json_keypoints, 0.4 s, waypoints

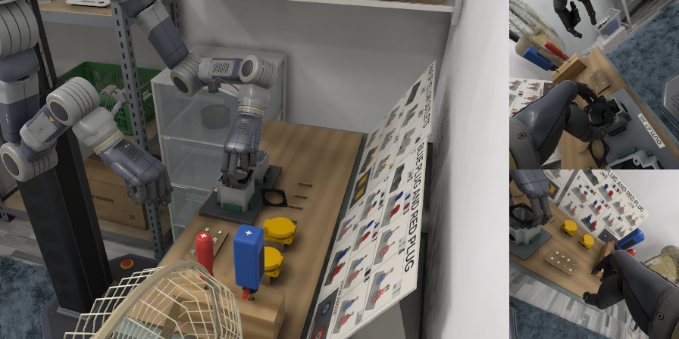R 369 -254 174, 0 0 -100, 100 -1 0, 26, tips 15 18 124, 15 75 125, 6 43 74, -10 41 66, -21 39 60. L 466 -25 114, 0 0 -100, 2 100 0, 59, tips 15 -10 124, 24 -84 125, 6 -84 125, -10 -40 65, -22 -39 58. Base. Camera 806 -897 743, -27 79 -55, 95 31 -1
{"right": {"points": [369.3, -254.3, 293.8, 346.3, -254.2, 173.8, 392.4, -254.6, 173.8], "thumb": [14.9, 18.1, 124.5], "index": [15.2, 75.1, 125.1], "middle": [6.2, 43.2, 74.0], "ring": [-10.0, 40.6, 65.6], "little": [-21.4, 38.7, 59.8]}, "left": {"points": [465.6, -25.0, 234.0, 466.1, 15.0, 114.1, 464.9, -64.3, 113.9], "thumb": [15.2, -9.9, 124.1], "index": [23.5, -84.2, 125.3], "middle": [6.0, -84.3, 125.0], "ring": [-9.7, -40.2, 64.5], "little": [-21.6, -39.0, 58.4]}, "base": [0.0, 0.0, 0.000]}

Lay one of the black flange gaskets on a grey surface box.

{"right": {"points": [369.3, -254.1, 293.8, 346.3, -254.1, 173.8, 392.5, -254.5, 173.8], "thumb": [14.7, 17.9, 124.5], "index": [15.1, 75.0, 125.1], "middle": [6.1, 43.2, 74.2], "ring": [-10.0, 40.6, 65.7], "little": [-21.2, 38.6, 59.8]}, "left": {"points": [465.4, -23.2, 231.3, 465.5, 14.5, 110.9, 463.9, -63.4, 111.7], "thumb": [15.2, -10.3, 124.2], "index": [23.5, -84.1, 125.3], "middle": [6.0, -83.8, 125.0], "ring": [-9.8, -40.2, 65.0], "little": [-21.4, -39.0, 58.3]}, "base": [0.1, 0.0, 0.000]}
